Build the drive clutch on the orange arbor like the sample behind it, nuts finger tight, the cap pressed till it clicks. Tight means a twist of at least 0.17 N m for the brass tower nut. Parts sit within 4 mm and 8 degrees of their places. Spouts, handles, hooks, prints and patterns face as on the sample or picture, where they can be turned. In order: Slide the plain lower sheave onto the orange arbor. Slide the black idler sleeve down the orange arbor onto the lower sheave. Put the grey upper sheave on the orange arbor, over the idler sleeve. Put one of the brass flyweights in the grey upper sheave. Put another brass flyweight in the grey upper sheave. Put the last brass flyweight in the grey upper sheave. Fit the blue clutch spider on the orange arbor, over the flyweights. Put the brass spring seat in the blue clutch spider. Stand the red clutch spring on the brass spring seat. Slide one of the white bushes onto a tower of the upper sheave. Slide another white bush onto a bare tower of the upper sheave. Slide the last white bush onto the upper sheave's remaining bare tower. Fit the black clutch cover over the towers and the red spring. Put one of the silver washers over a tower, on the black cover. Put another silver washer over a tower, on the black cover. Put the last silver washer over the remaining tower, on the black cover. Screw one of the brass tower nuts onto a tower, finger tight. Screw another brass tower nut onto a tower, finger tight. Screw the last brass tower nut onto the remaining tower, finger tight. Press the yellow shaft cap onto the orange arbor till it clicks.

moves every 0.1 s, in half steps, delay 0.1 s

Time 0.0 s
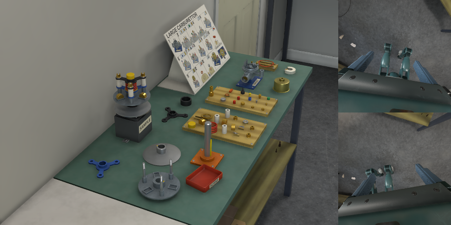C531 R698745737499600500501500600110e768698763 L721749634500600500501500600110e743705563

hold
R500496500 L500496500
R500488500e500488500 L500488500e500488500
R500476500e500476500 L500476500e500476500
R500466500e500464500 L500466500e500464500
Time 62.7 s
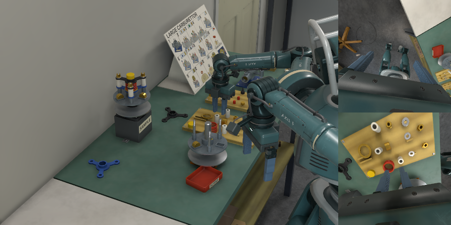C531 R545773703500600500584500446028e620710691 L552702520501600500469500595110e595659458

R525534551502488501500e509508496
R514520530e507510497
hold
hold
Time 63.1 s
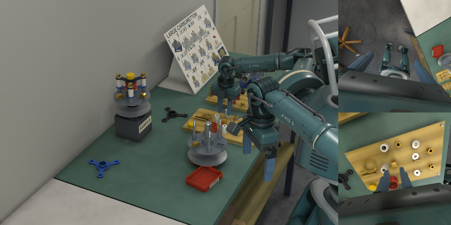C531 R550779712500600501587501452028e622711691 L552702520501600500469500595110e595659458

R498500499
hold
R500500500500500500494
hold
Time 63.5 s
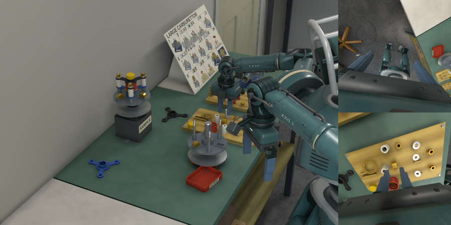C531 R550780712500600501587501451025e622711691 L552702520501600500469500595110e595659458

hold
hold
R500506500500498500500
R500516500501496498500
R499526502501496498500
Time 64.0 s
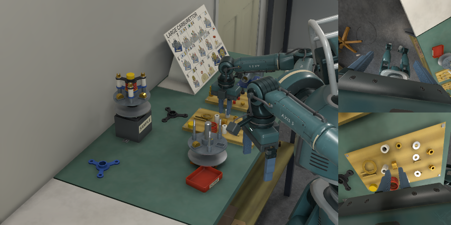C531 R550780712500600501588501452022e621711691 L552702520501600500469500595110e595659458

R499534502500496500500
R500532500
R500526500
R500516500
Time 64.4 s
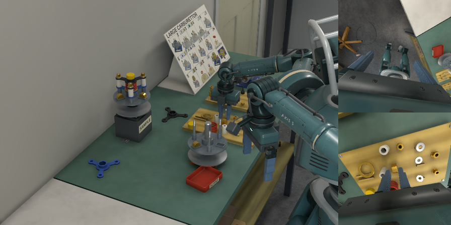C531 R550787712500600501589500454022e620712691 L552702520501600500469500595110e595659458

hold
hold
hold
R500500500500500500487
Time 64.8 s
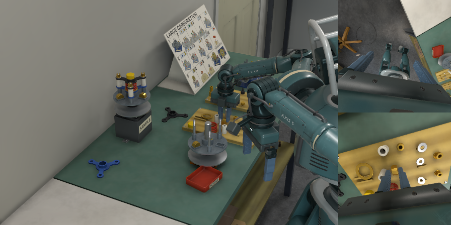C531 R550788712500600501589500454022e620712691 L552702520501600500469500595110e595659458

hold
hold
hold
R500490500e504508498
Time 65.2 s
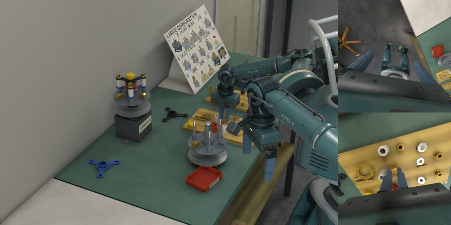C531 R550788712500600501589500454015e620712691 L552702520501600500469500595110e595659458

R500472500500500500494
R499448494500496500500
R499424483500488500500
R494416464500474500500e514484497
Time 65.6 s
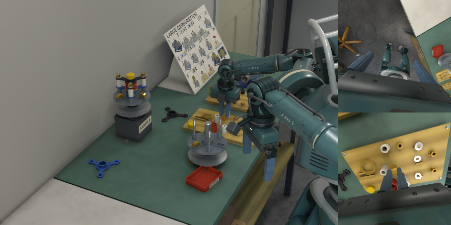C531 R549778711500600501591501458015e622710691 L552702520501600500469500595110e595659458

R491426438498456499500e508488498
R489436423498444499500e500488500
R488440417500440500500e494488501
R487442414500440500500e491494504
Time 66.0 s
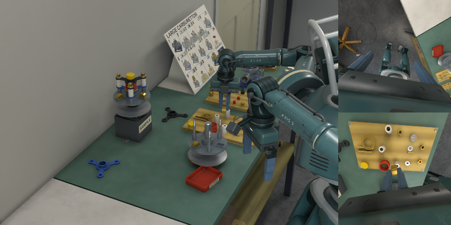C531 R547763696500600501600500494015e623708691 L552702520501600500469500595110e595659458

R487442414500438500500
R488444413498438499500
R488446413498438499500
R486452412498436499500e458480511 Le499500502
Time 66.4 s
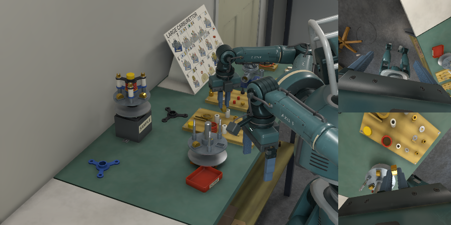C531 R544751677499600501592500540015e618706692 L552702520501600500469500595110e595659458

R486464409498434499500
R486486409500434500500
R486514412500438500500
R489546427498448499500
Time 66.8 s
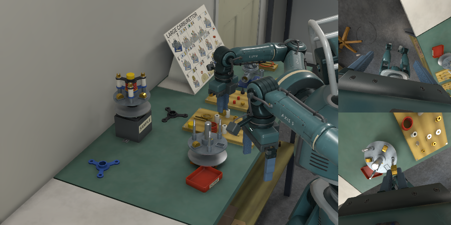C531 R541747657500600501563499578015e606703695 L552702520501600500469500595110e595659458

R491574450498464499500
R496578469499478502500
R498560480499486502500
R500534488499492502500
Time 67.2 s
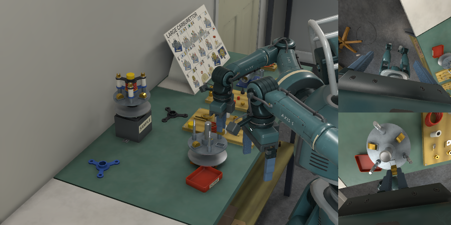C531 R540762649500600501545500589015e600702695 L552702520500600500469500595110e595659458

R499514494500496500500
hold
hold
hold
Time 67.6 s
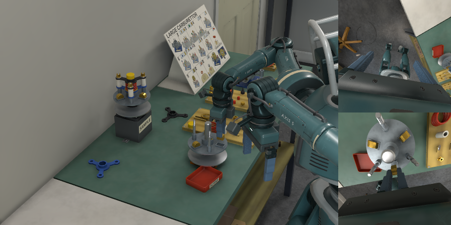C531 R540764648500600501543500590015e599702695 L552702520501600500469500595110e595659458

R500514500500502500500
R500528500e499506502
R500530500500502500500
R500524500
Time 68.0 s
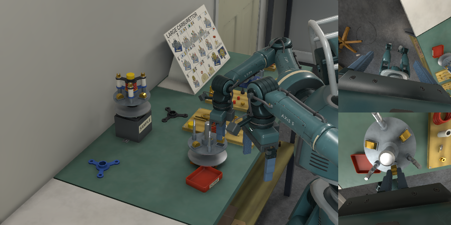C531 R540769648500600500545500590015e598702695 L552702520501600500469500595110e595659458

R500518500
R500514500
R500508500
hold
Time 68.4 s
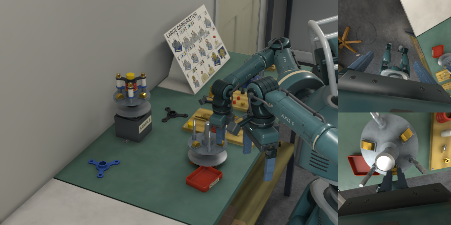C531 R540772648500600501545500589015e597702695 L552702520501600500469500595110e595659458

hold
R500500500500500500513
hold
hold
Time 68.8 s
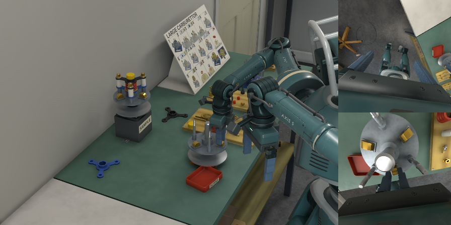C531 R540772648500600501545500589028e597702695 L552702520501600500469500595110e595659458

hold
R500498500
R500488500
R500472500
R500450500
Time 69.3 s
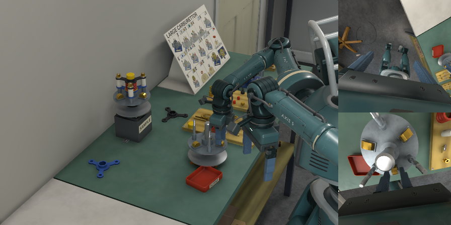C531 R540770648500600500545500589028e598702695 L552702520501600500469500595110e595659458

R501432498
R501424498
R500426500e499512502
R499442502
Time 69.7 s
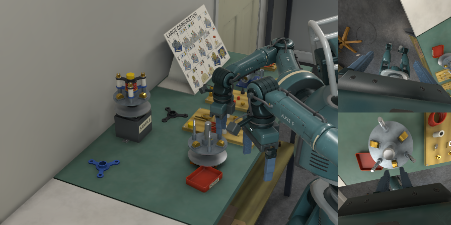C531 R540756648499600501545500589028e599703695 L552702520501600500469500595110e595659458

R500462500
R500482500
hold
hold
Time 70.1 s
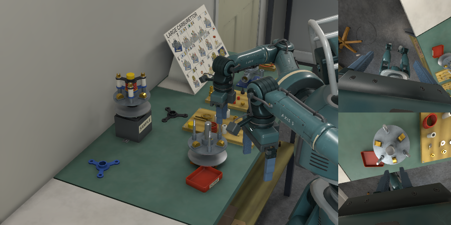C531 R540748648499600501545500589028e598704695 L552702520501600500469500595110e595659458

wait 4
R500502500
hold
hold
hold
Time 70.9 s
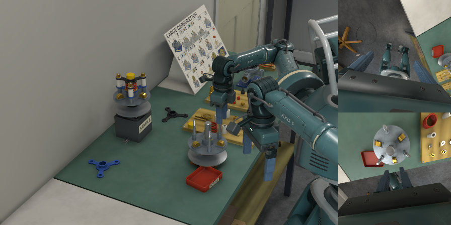C531 R540749648500600500545500589028e598704695 L552702520501600500469500595110e595659458

B501500505
B504499518
B507497536
B510497552
B512497560
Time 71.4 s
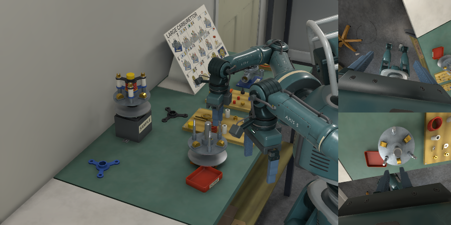C531 R532749642499600500538500592028e584704692 L553702514500600500462500592110e602659456

B513497559
B511497551
B507497537
B503499518
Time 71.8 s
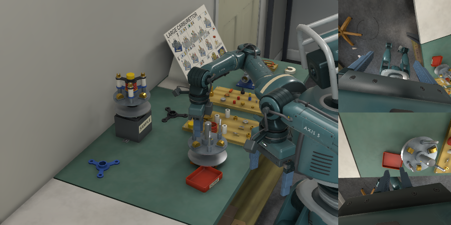C531 R516749625500600501522500597028e560704684 L557702502501600500447500585110e615659453

hold
hold
hold
hold
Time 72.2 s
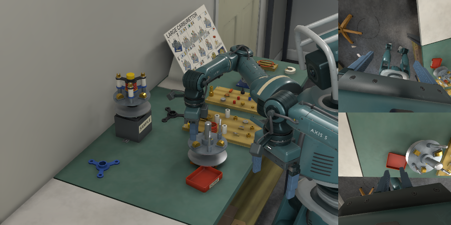C531 R515749623499600500521500598028e559704684 L558702501500600500446500584110e616659453

hold
R481508505501502503520
R459518510501504503500
R433530517501508506500
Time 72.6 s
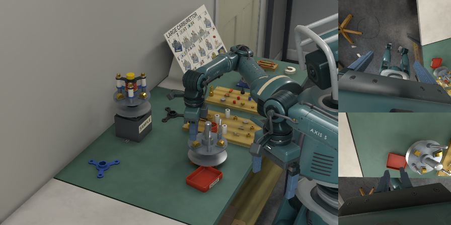C531 R512750624498600501522500598035e558703683 L559702501500600500446500584110e616659453

R411540523502512508500
R401544523502512508500
R398544524502512508500
R397544526504512509500
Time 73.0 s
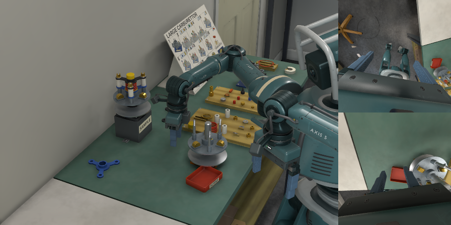C531 R493758628494600502530500596048e549703680 L558702502500600500446500584110e616659453

R397544526503512511500
R397544526503512511500
R397544526504512509500
R398544524504512509500
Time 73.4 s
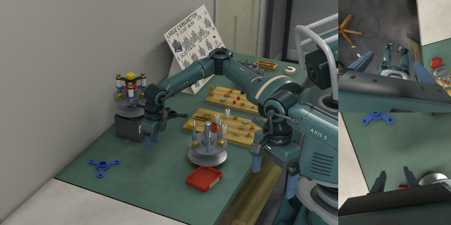C531 R471768634488599505538500593048e537704675 L558702502500600500446500584110e616659453

R398546524505512510500
R397544526505512510500
R397544526504512509500
R397542526504512509500
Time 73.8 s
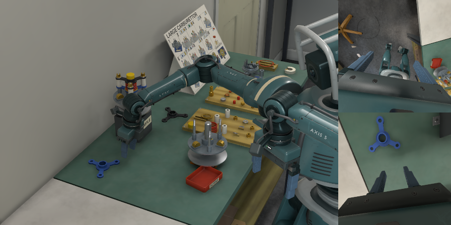C531 R450778640483598510546499589048e524708665 L558702502500600500446500584110e616659453

R404542523504510509500e443520437
R423532518505508508500
R445520513503506507500
R472512507
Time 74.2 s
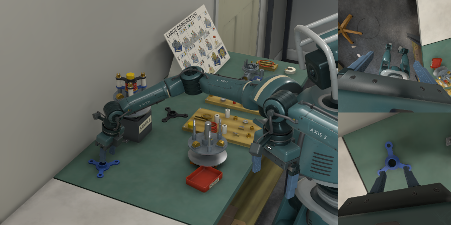C531 R432786644479597514552499585048e513713653 L558702501500600500446500584110e616659453

hold
hold
hold
hold
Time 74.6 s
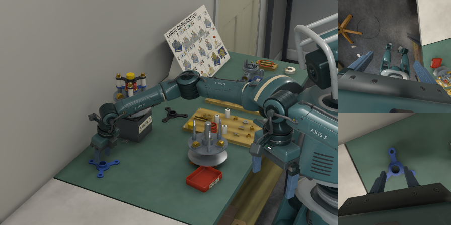C531 R429787645478597514553500585048e513713652 L558702501501600500446500584110e616659453

R499518502502502501500
R499536502
R499540502
R500530500
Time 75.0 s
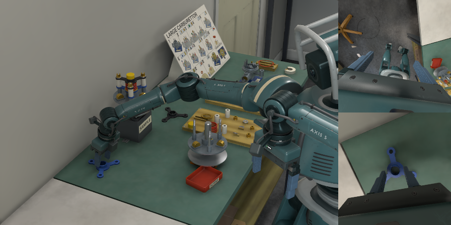C531 R429792645478596515553499585048e512715650 L558702501501600500446500584110e616659453

R500516500
hold
hold
R500500500500500500478
hold
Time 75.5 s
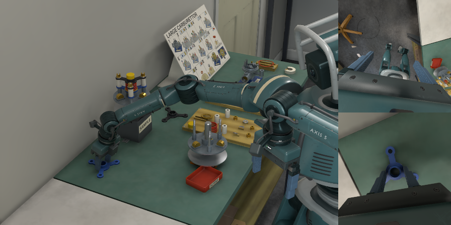C531 R429794645478596515553499585048e512716649 L558702501501600500446500584110e616659453

hold
hold
hold
hold
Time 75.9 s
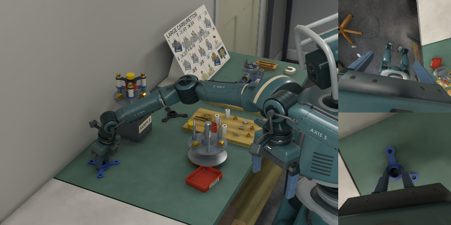C531 R429794645478596515553499585033e512716649 L558702502501600500446500584110e616659453

R500496500500500500493
R500480500
R500460500
R501432498
R500410500
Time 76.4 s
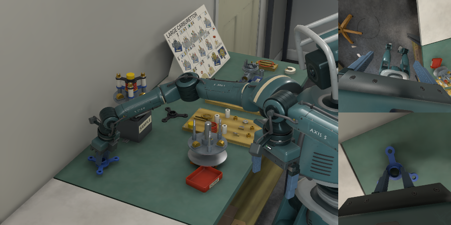C531 R429786645478596515553499585033e513713652 L558702502501600500446500584110e616659453

R500396500
R500394500
R500396500
R500396500
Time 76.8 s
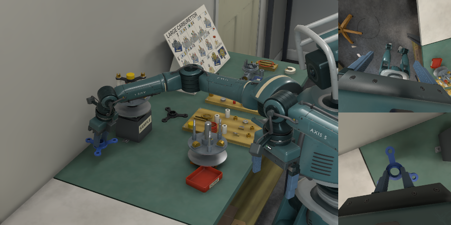C531 R429763645477596515553499585033e515707655 L558702502501600500446500584110e616659453

R500396500
R500396500
R500394500
R500394500e490464482
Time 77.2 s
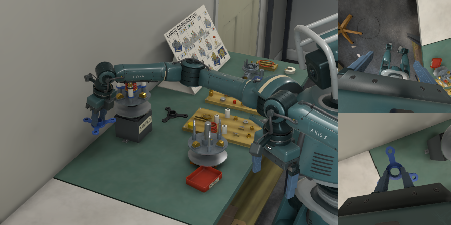C531 R429740645478596515554499584033e514702654 L558702502501600500446500584110e616659453

R500398500e486458477
R498402499
R498424499
R500450500
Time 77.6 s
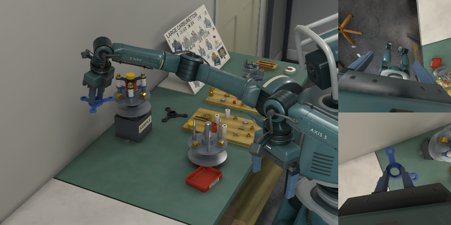C531 R429720645478596515554499584033e511693649 L558702501500600500446500584110e616659453

R500474500
hold
hold
hold
B499499499
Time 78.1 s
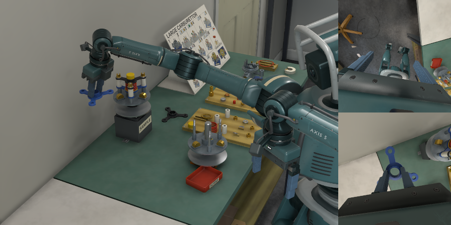C531 R429717645478596515554499584033e511692648 L558702502501600500446500584110e616659453

B495496498
B489492496
B484487493
B479483490
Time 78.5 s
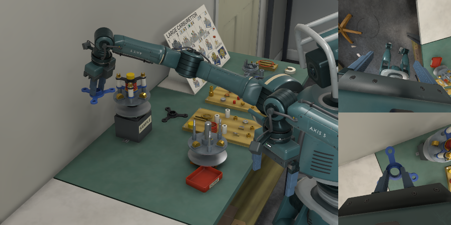C531 R432717652478596516555499584033e513692654 L559702507501600500447500585110e616659458

B473479489
B469476487
B465473485
B461470483
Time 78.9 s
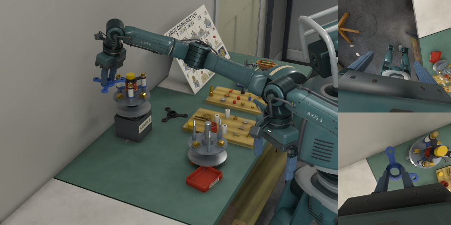C531 R441717675479596517558499581033e523692673 L563702525501600500450500587110e617659474

B458467482
B455465481
B454464481
B452463480
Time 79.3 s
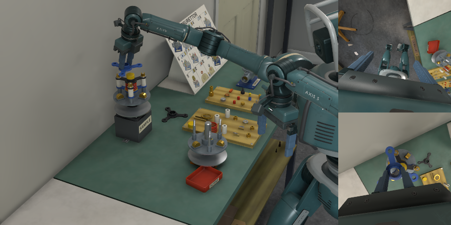C531 R456717707479596518563499578033e537692701 L569702551501600500455500589110e620659496

B452463479
B452463479
B452464480
B454464481
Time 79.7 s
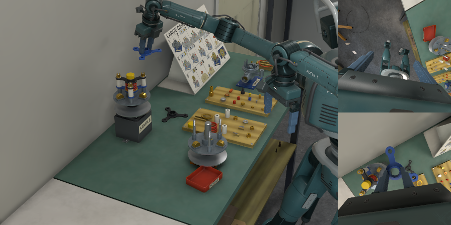C531 R474717742481596519567499574033e555692730 L577702578501600500461500592110e625659521

B456466481
B458468482
B462470484
B466473485
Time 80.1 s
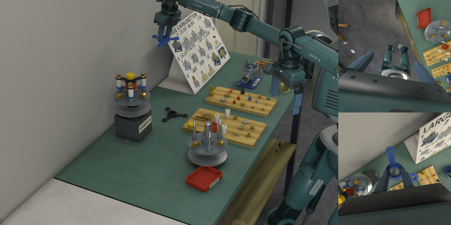C531 R492717771481596520571499570033e572692755 L586702602500600500466500594110e631659542

B470476487
B474480489
B479484491
B484488493
